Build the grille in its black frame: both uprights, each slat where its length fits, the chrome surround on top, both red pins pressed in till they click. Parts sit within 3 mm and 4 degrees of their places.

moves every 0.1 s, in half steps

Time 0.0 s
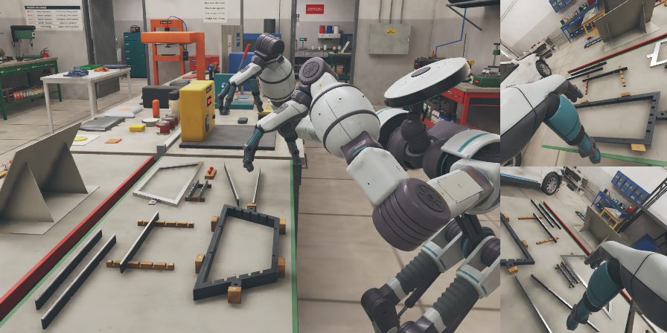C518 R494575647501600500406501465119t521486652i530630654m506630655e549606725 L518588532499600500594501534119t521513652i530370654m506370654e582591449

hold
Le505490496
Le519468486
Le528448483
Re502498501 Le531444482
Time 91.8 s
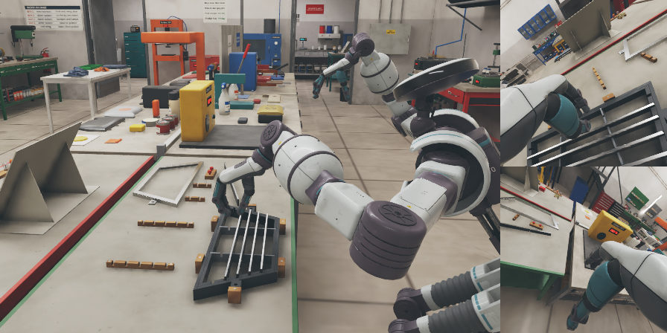C518 R591575729501600500409501541119t521486652i530630654m506630655e685606746 L490626541494600503600506499015t521460653i533424655m509424655e563595433

L491502617498496499500e395486591
L493500615499494497500
L494500614
L494500614500496500500
L493500615500496500500e423488605
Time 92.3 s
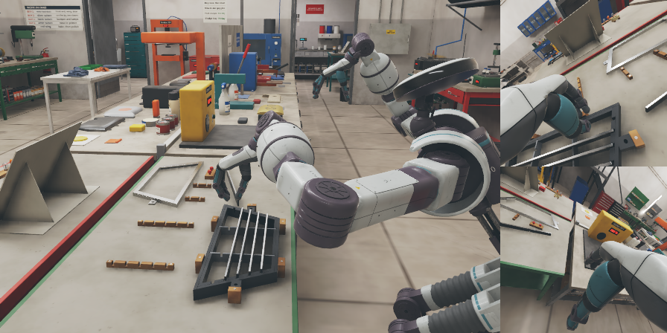C518 R591575729501600500409501541119t521486652i530630654m506630655e685606746 L488626570496600502600504503015t521460653i533424655m509424655e538592457

L493500615500494500500e428486611
L493500615498494499500e434486612
L494502614498496499500e442490615
L494502614500496500500e450490614
L494498614500496500500e458488614
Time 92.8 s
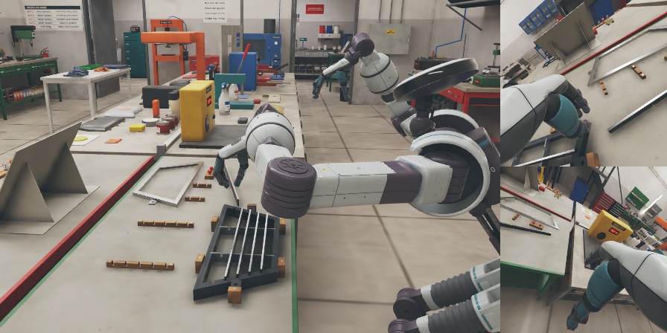C518 R591575730501600500409501541119t521486652i530630654m506630655e685606746 L486626599497600501600503508015t521460653i533424655m509424655e522589486

L494500614501496498500e464490615
L494500614501496498500e470492617
L494500614500494500500e475496616
L494500614500494500500e481496618
L494502614500496500500e488494615
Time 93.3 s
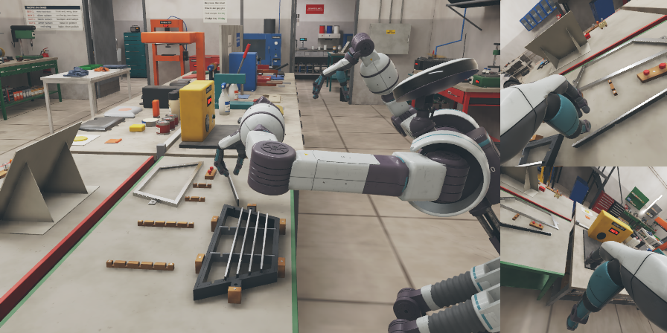C518 R591575729501600500409501541119t521486652i530630654m506630655e685606746 L485626628499600501599501512015t521460653i533424655m509424655e515587516

L492500613500496500500e494492616
L492502613500496500500e500496615
L494516606500496500500e504504609
L495534593502496501500e506512591
L496548560
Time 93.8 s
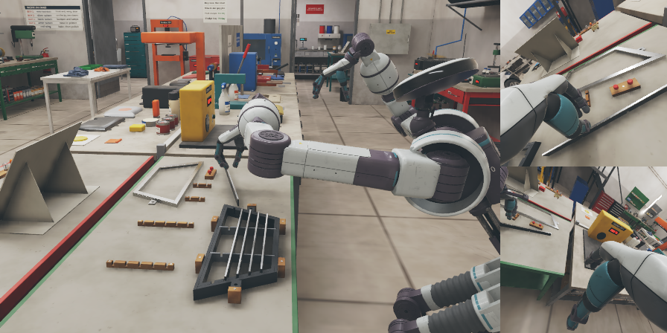C518 R591575730501600500409501541119t521486652i530630654m506630655e685606746 L483629655500600500599500516015t521460653i533424655m509424655e515587544

L497550527
L497536505
L498520499
hold
L500500500500500500500
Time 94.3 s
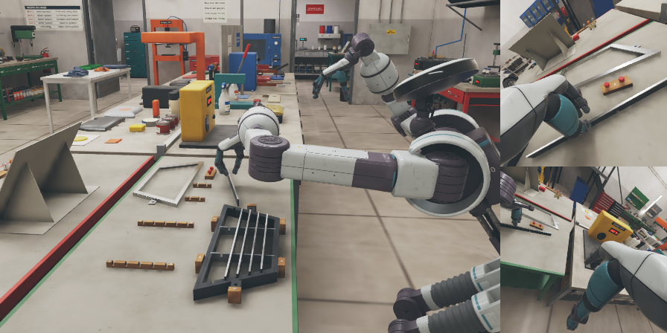C518 R591575729501600500409501541119t521486652i530630654m506630655e685606746 L482637659500600501599500517015t521460653i533424655m509424655e515591547

hold
hold
hold
L501514498m500499500
L503530499
L503538499498500499500e499514504
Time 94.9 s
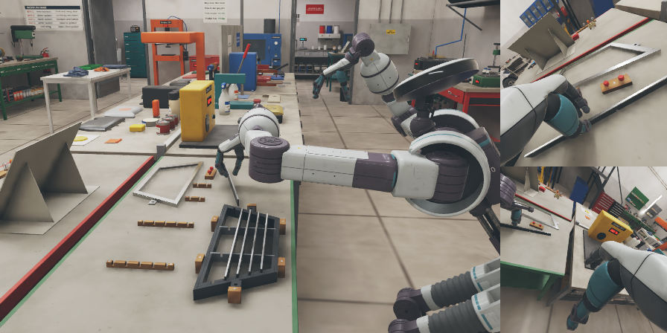C518 R591575729501600500409501541119t521486652i530630654m506630655e685606746 L483639659500600501599500517016t521460653i533424655m509424655e515593547

L500534500e500508500
L500522500e500506500
L501514498
hold
hold
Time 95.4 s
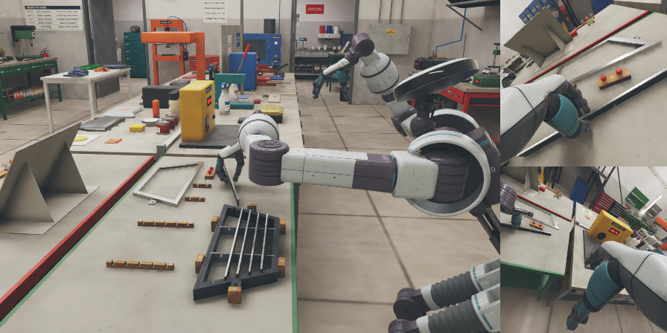C518 R591575729501600500409501541119t521486652i530630654m506630655e685606746 L483644659500600500599500517016t521460653i533424655m509424655e515595547

hold
L500500500499500502500t500496500i500505500m500504500
L498502499501500503500t500495500i500506500m500505500
Lt500495500i500506500m500505500
Lt500495500i500507500m500505500
L500500500t500495500i500506500m500505500
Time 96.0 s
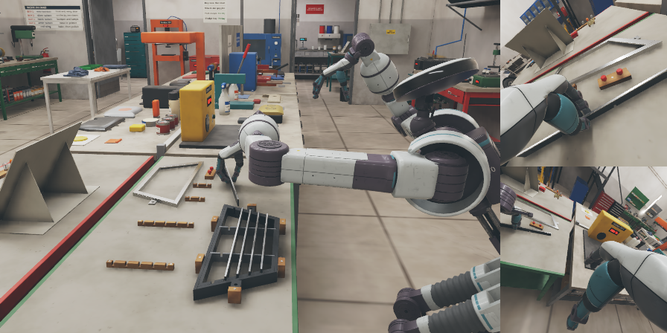C518 R591575729501600500409501541119t521486652i530630654m506630655e685606746 L483645659499600500599501517004t521455653i534431655m509429655e515595547

Lt500500499i500502499m500505500
Lt500497499i499504498m500501499
Lt501490497i499506498m499502498
L500498500t502484495i499508497m499504497
L500492500t502484495m499506497
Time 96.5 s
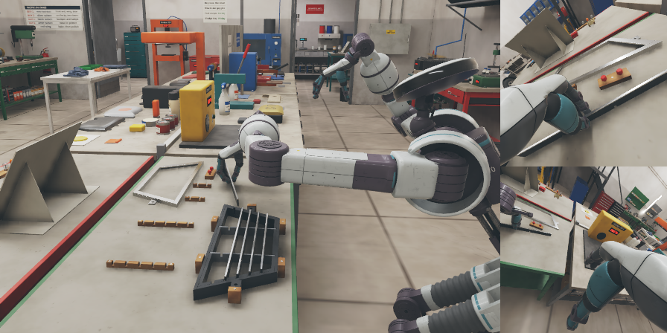C518 R591575729501600500409501541119t521486652i530630654m506630655e685606746 L483645659499600500599501517001t521453653i534433655m509432654e515595547

L500476500i498508497
L500458500
L500430493
L500414478i498508497e501452484
L500420447500502500500
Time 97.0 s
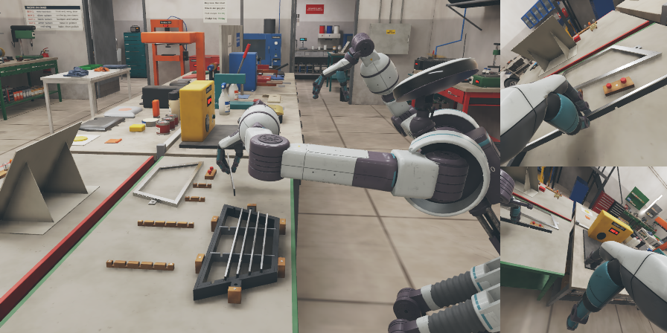C518 R591575730501600500409501541119t521486652i530630654m506630655e685606746 L483632657499600500599501517000t521453653i534434655m509431654e515589546

L500446413500504500500
L501476390498506499500e495492388
L500492382498506499500e499502379
L501500383498506499500e505506378
L501500383499506497500e511510380
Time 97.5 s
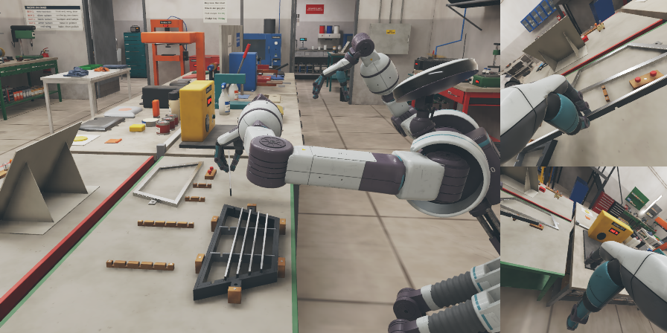C518 R591575729501600500409501541119t521486652i530630654m506630655e685606746 L483625631498600500599502512000t521453653i534434655m509431654e515586520

L501500383499508497500e518506380
L503500381498506499500e525504377
L503502381500506500500e531510379
L501500383500506500500e537512380
L501502383499506497500e544508380
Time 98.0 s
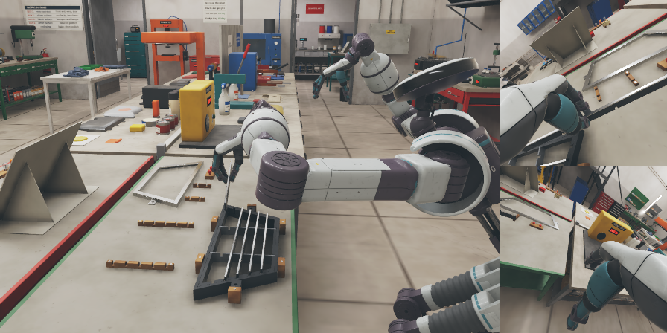C518 R591575729500600500409500541119t521486652i530630654m506630655e685606746 L483625602498600500600502506000t521453653i534434655m509431654e521589489

L500498385499506497500
L501498383498506499500
L501500383498506499500
L501500383498506499500
L501500383501506498500e575508399
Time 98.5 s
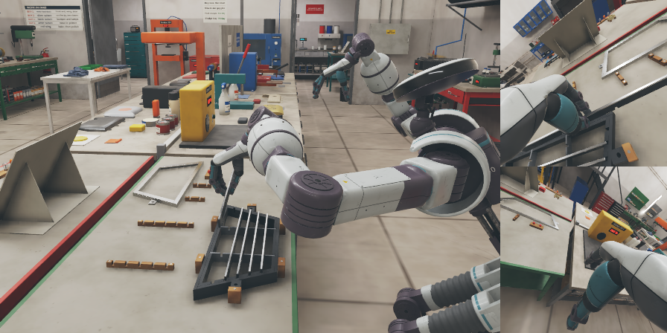C518 R591575729500600500409500541119t521486652i530630654m506630655e685606746 L484625572498600500600502501000t521453653i534434655m509431654e536592461

L501498383500506500500e581504400
L501498380500506500500
L503500381498506499500
L501500383499506497500
L500506389500506500500
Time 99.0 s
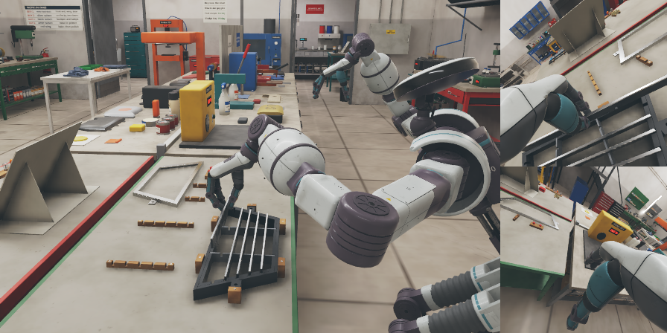C518 R591575729500600500409500541119t521486652i530630654m506630655e685605746 L484625543499600500600501495000t521453653i534434655m509431654e558594437

L500512399500504500500
L502526432500502500500
L502534465500502500500
L499530490
L498516499
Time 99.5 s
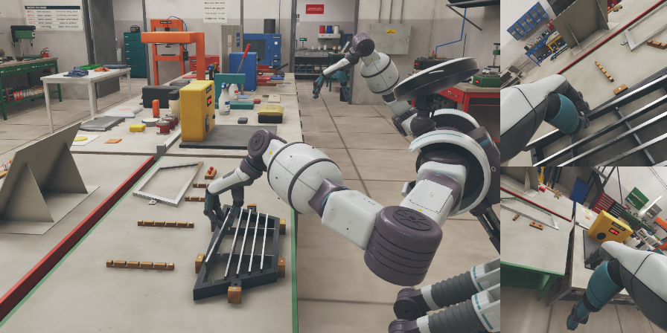C518 R591575729501600500409501541119t521486652i530630654m506630655e685605746 L484631528499600500600501492000t521453653i534434655m509431654e571597428

hold
hold
hold
L500500500
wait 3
L502510501501494503500
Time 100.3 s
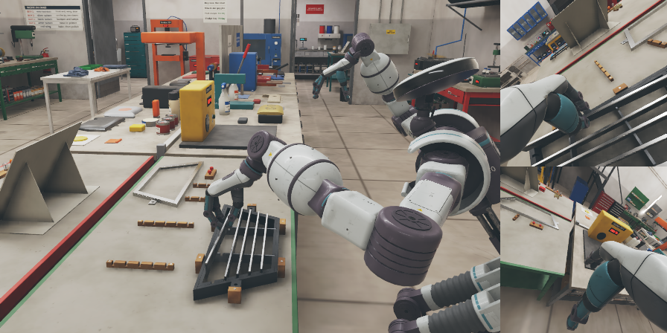C518 R591575729501600500409501541119t521486652i530630654m506630655e685605746 L484632528498600500600502493000t521453653i534434655m509431654e571597428

L502520501500490507500
L501524503502490508500
L501520503501494506500
L502512501
L500508500
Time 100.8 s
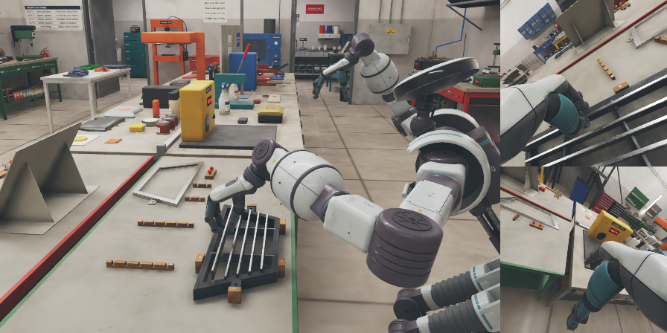C518 R591575729501600500409501541119t521486652i530630654m506630655e685605746 L484636528494600501600506498000t521453653i534434655m509431654e572597427

hold
hold
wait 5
L500502500
L502506501
L502510501
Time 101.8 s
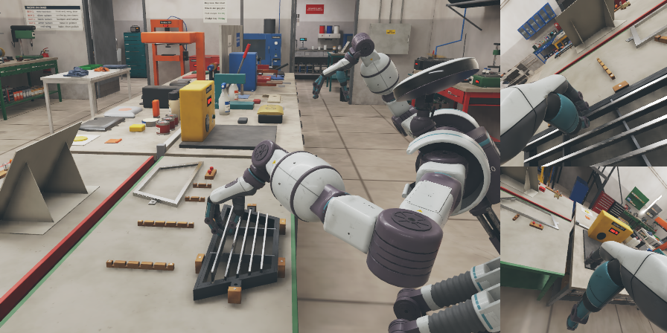C518 R591575729501600500409501541119t521486652i530630654m506630655e685605746 L484638528494600501600506498000t521453653i534434655m509431654e572597427

L500512500
L498512499
L500510500
L500510500
L500510500
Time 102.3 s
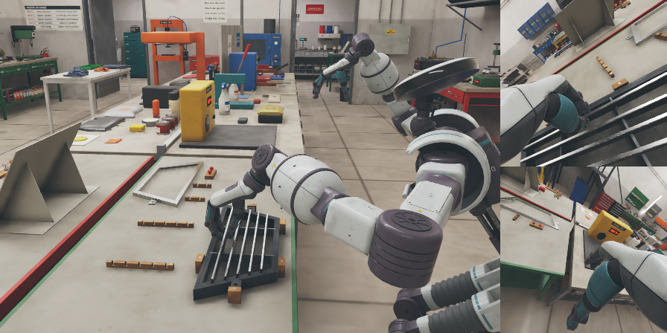C518 R591575729501600500409501541119t521486652i530630654m506630655e685605746 L484640528494600501600506498000t521453653i534434655m509431654e572598427

L500500500
hold
hold
hold
hold
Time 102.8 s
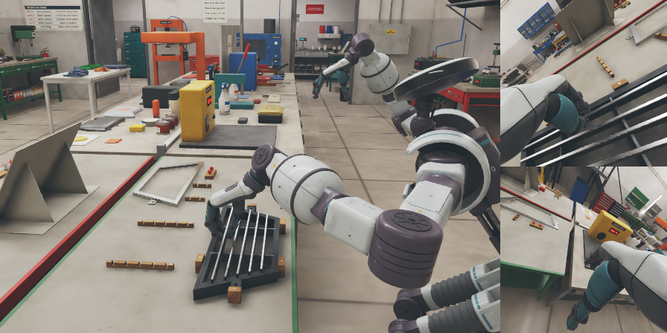C518 R591575729501600500409501541119t521486652i530630654m506630655e685605746 L484640528494600501600506498000t521453653i534434655m509431654e572598427

hold
L500494500
L500488500
L500484500
L500484500
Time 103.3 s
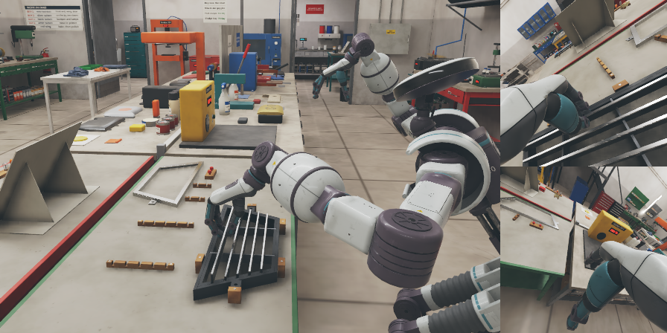C518 R591575729501600500409501541119t521486652i530630654m506630655e685605746 L484638528494600501600506498000t521453653i534434655m509431654e572598427

hold
hold
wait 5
L500498500500498500500
hold
hold
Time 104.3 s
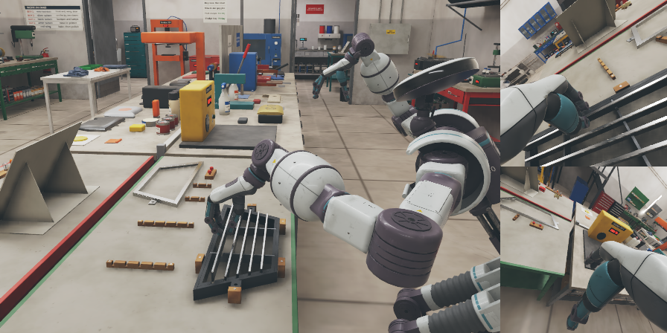C518 R591575729501600500409501541119t521486652i530630654m506630655e685605746 L484637528494600500600506499000t521453653i534434655m509431654e572597427

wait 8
L500502500
L500506500
L500510500
L500510500
L500510500
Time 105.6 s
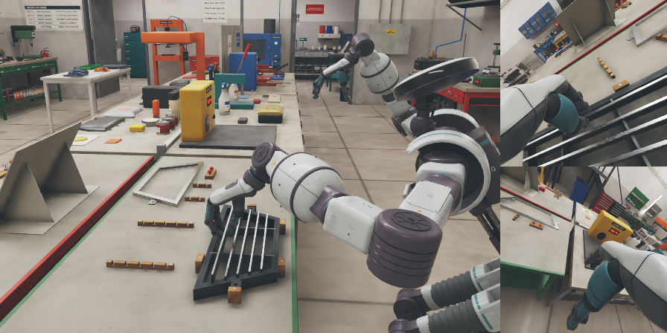C518 R591575729501600500409501541119t521486652i530630654m506630655e685605746 L484639528494600500600506499000t521453653i534434655m509431654e572598427

L502512501
L502512501
L500512500498500499500
L500510500
L500512500
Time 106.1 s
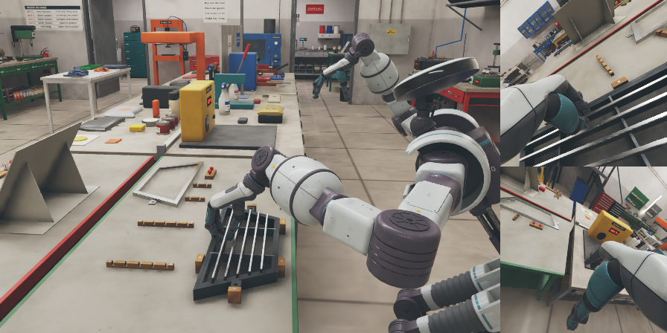C518 R591575729501600500409501541119t521486652i530630654m506630655e685605746 L484642528495600500600505499000t521453653i534434655m509431654e572598427

L500508500
L500504500
hold
hold
L497502501t502493498i499504499m500504499
Lt501500500i500501500m500501500
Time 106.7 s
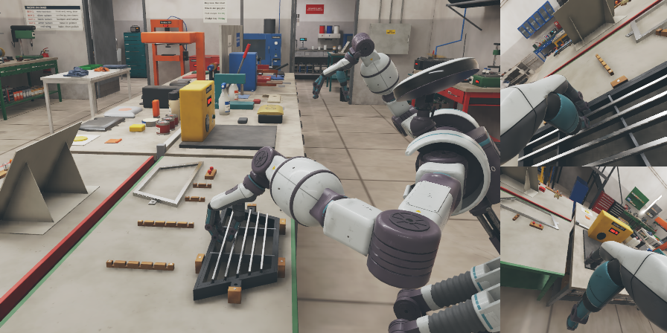C518 R591575729501600500409501541119t521486652i530630654m506630655e685605746 L484642528495600500600505499000t521453653i534434655m509431654e572598427

L497502501t500501500i500499500m500499500
L497500501
L497498501t500501500i500499500m500499500
L498490499i500498500m500498500
L498468499t500504500i500495500m500494500
